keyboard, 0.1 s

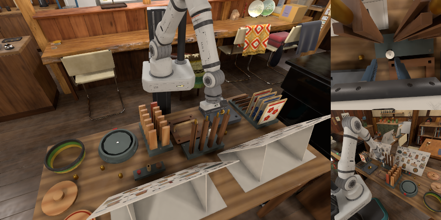R 215 577 543, 9 97 -23, -94 1 -34, 40. Base. Camera 693, -1 67 74, 100 2 0

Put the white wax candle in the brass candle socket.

> a2 r1 s2
